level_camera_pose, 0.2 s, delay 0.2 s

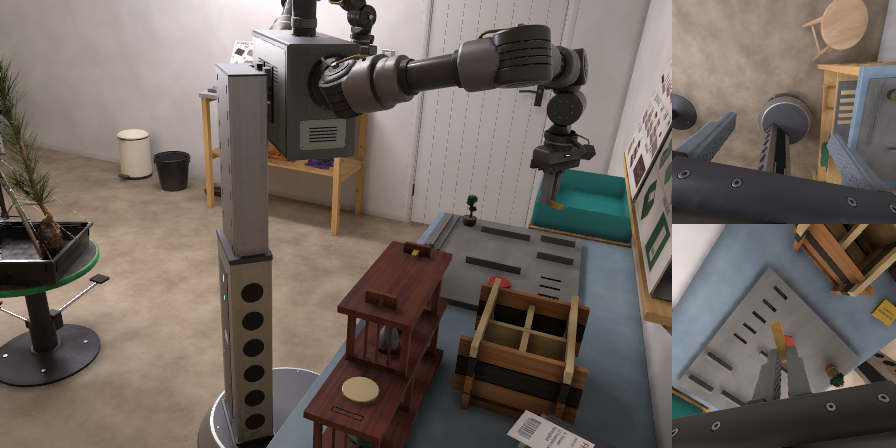R 502 432 1177, 0 100 0, -85 0 -53, 9. L 88 308 1906, 0 100 0, 77 0 -63, 110. Base. Camera 732, 2 40 92, 100 -4 0
R625608544500600500415500447009 L522577726500600500577500437110 B500500500

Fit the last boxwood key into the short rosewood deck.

R625608544501600500415500447000 B500500445
